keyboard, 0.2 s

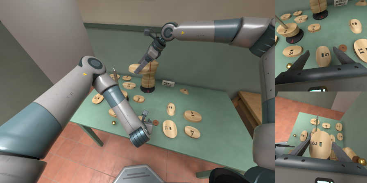R 6 323 545, -55 81 19, 25 -6 97, 98. L 18 594 319, 4 73 68, 98 8 -15, 106. Base. Camera 668, 0 71 70, 100 0 0

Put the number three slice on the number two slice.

R> a48 r21 w1 e1 x4
